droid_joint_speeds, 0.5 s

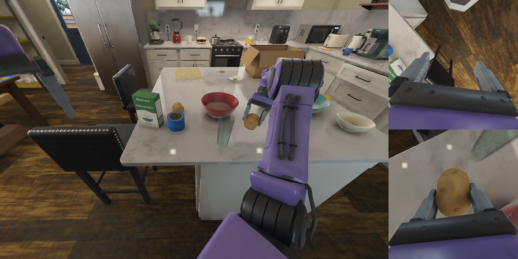R joints 157 39 -59 67 152 118 133, 285 -647 91, -2 48 -88, 88 42 21, 65. L joints 153 -1 60 55 29 -139 103, 424 -12 359, 0 0 -100, 0 100 0, 94. Torso joints 680. Camera 108 -61 495, 53 -56 -64, -73 -69 0

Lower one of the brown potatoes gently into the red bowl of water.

[0.27, -0.07, 0.26, 0.03, -0.13, -0.35, -0.65, 0.36, 0.00, 0.01, 0.00, 0.01, 0.00, 0.00, 0.00, 0.00, 0.000]
